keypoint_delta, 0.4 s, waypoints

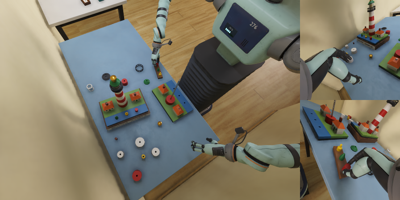R 86 782 610, 22 97 -14, -52 0 -85, 6, tips 13 25 104, 13 50 105, 5 37 56. L 258 619 64, -11 90 43, 97 0 24, 59, tips 13 -3 105, 18 -75 106, 4 -75 105. Base. Camera 819, 4 92 39, 100 -5 0

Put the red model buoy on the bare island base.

R506456488498501496504501506t501512496i502488496m500500497 L500500500504500501496500499t500500500i500500500m500500500 B500500500
